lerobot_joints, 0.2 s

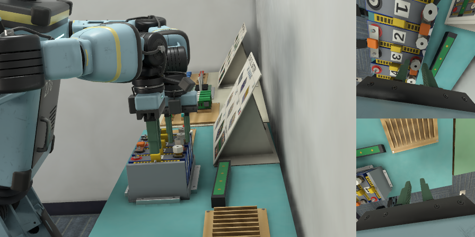R joints 124 70 -110 124 93 -85 -121, 376 -330 208, 0 -2 -100, -10 -99 2, 24. L joints 102 5 -97 88 -93 83 -12, 425 -51 135, 0 0 -100, 99 -10 0, 33. Torso joints 484. Base. Camera 440 -1474 572, -1 97 -26, 100 -1 -9
{"right_j1.pos": 124.3, "right_j2.pos": 69.7, "right_j3.pos": -109.9, "right_j4.pos": 124.5, "right_j5.pos": 93.5, "right_j6.pos": -85.4, "right_j7.pos": -120.7, "right_grip.pos": 22, "left_j1.pos": 102.2, "left_j2.pos": 4.6, "left_j3.pos": -96.9, "left_j4.pos": 88.3, "left_j5.pos": -92.8, "left_j6.pos": 82.8, "left_j7.pos": -11.8, "left_grip.pos": 30, "t1.pos": 484.2, "forward.pos": 0.0, "left.pos": 0.0, "turn_left.pos": 0.0}

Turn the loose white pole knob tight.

{"right_j1.pos": 124.5, "right_j2.pos": 69.8, "right_j3.pos": -109.8, "right_j4.pos": 124.5, "right_j5.pos": 93.5, "right_j6.pos": -85.5, "right_j7.pos": -120.7, "right_grip.pos": 22, "left_j1.pos": 102.2, "left_j2.pos": 4.6, "left_j3.pos": -96.7, "left_j4.pos": 88.5, "left_j5.pos": -92.9, "left_j6.pos": 83.0, "left_j7.pos": 16.9, "left_grip.pos": 30, "t1.pos": 483.6, "forward.pos": 0.0, "left.pos": 0.0, "turn_left.pos": 0.0}
